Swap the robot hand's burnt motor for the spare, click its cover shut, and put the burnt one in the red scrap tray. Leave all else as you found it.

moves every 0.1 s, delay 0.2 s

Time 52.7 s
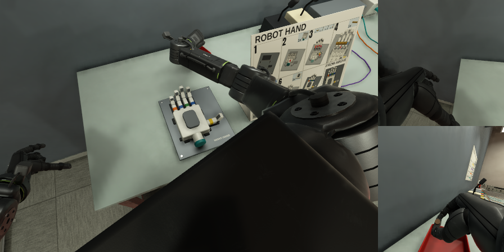C562 R507637426490575565576463554010t512523604i513554605m505538553r491536547l482535543e544596330 L416615291532581550584500446061t512511603i513411603m505463562r492467556l482467550e409602184

R501515497
R501507498t501509498i501492498
Rt500503499i500497499
Rt500499500i500501500
Rt500499500i500501500
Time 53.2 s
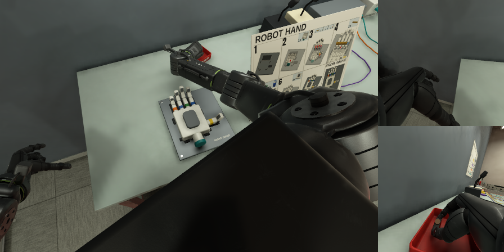C562 R507648424491575565576463554010t512523604i513554605m505538553r491536547l482535543e538598328 L416615291532581550584500446061t512511603i513411603m505463562r492467556l482467550e409602184

Rt500498500i500502500
Rt500498500i500502500
Rt500496500i500503500
Ri500503500m500499503r500499502l500500501
Rt501498500m500500505r500499503l501498503
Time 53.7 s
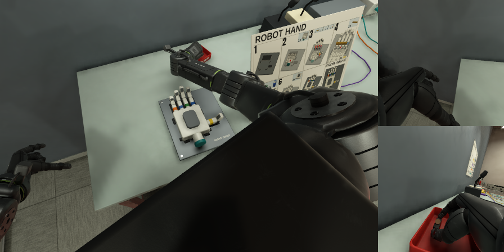C562 R507648424491575565576463554015t512520604i512558605m505538553r491536547l482535543e538598328 L416615291532581550584500446061t512511603i513411603m505463562r492467556l482467550e409602184

Rm500500505r500498506l500498504
Ri500501500m500500505r500500504l500499502
Rm500500502r500500502l500500501
Rm500500502r500500502l501500501
Rm500500502
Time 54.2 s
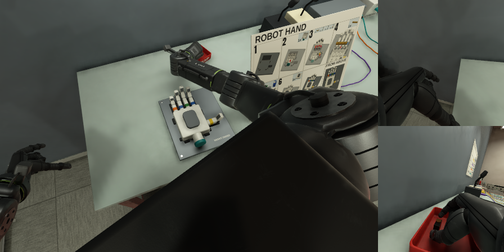C562 R507648424491575565576463554018t512518604i513560605m505537560r491534552l482533546e538598328 L416615291532581550584500446061t512511603i513411603m505463562r492467556l482467550e409602184

Rl500500501
Rr500500502l500500501
Rm500500501l500500501
Rl500500501
Rl500500501
Rl500500501
Rl501500501
hold
R501490499
R501477500
R502461506
R504449515e514484514
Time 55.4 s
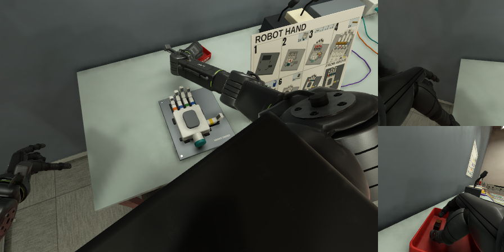C562 R507647424491575565576463554018t512518604i513561605m506537562r491534555l482533550e539598328 L416615291532581550584500446061t512511603i513411603m505463562r492467556l482467550e409602184

R505443524
R506442532
R507447532
R506456528
R505468519
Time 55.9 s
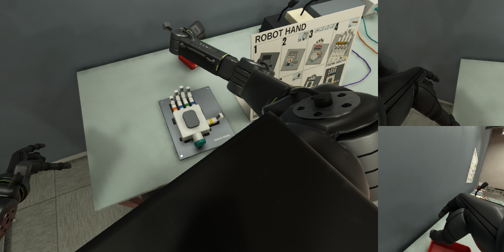C562 R509625434491575565576463554018t512518604i513561605m506537562r491534555l482533550e543590334 L416615291532581550584500446061t512511603i513411603m505463562r492467556l482467550e409602184

R503481511
hold
hold
hold
hold
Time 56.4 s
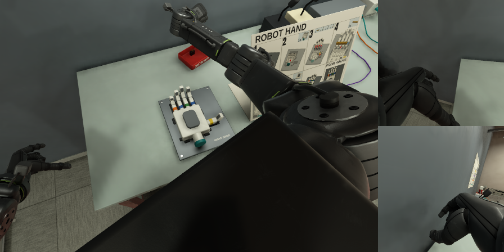C562 R510618439491575565576463554018t512518604i513561605m506537562r491534555l482533550e541587337 L416615291532581550584500446061t512511603i513411603m505463562r492467556l482467550e409602184

hold
hold
hold
R501499498
hold
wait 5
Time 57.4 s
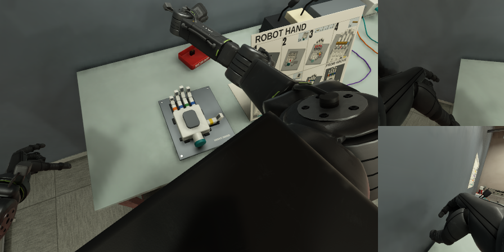C562 R510618439491575565576463554018t512518604i513561605m506537562r491534555l482533550e541587337 L416615291532581550584500446061t512511603i513411603m505463562r492467556l482467550e409602184

hold
hold
hold
hold
hold
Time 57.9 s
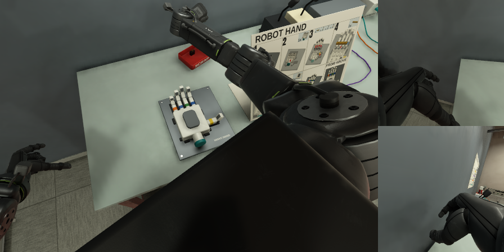C562 R510618439491575565576463554018t512518604i513561605m506537562r491534555l482533550e542587337 L416615291532581550584500446061t512511603i513411603m505463562r492467556l482467550e409602184

done
